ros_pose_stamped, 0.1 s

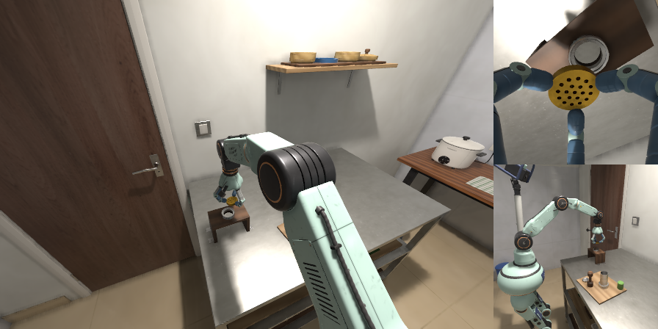R 597 123 188, 0 1 -100, 86 51 0, 43, tips 0 -32 134, 26 14 133, -23 14 132. Base. Camera 56 189 733, 81 -20 -55, -24 -97 0
pose: {position: {x: 0.5966, y: 0.1232, z: 0.1876}, orientation: {x: -0.497, y: -0.868, z: -0.004, w: 0.003}}
gripper: {position: 0.0426}
thumb: {thumb_x: 0.0000, thumb_y: -0.0319, thumb_z: 0.1337}
index: {index_x: 0.0255, index_y: 0.0142, index_z: 0.1330}
middle: {middle_x: -0.0231, middle_y: 0.0136, middle_z: 0.1322}
base: {forward: 0.0000, left: 0.0000, turn_left: 0.000}

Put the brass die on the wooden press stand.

pose: {position: {x: 0.6016, y: 0.1395, z: 0.1536}, orientation: {x: -0.497, y: -0.868, z: -0.005, w: 0.002}}
gripper: {position: 0.0279}
thumb: {thumb_x: 0.0000, thumb_y: -0.0248, thumb_z: 0.1314}
index: {index_x: 0.0174, index_y: 0.0080, index_z: 0.1286}
middle: {middle_x: -0.0151, middle_y: 0.0070, middle_z: 0.1266}
base: {forward: -0.0001, left: 0.0000, turn_left: 0.000}
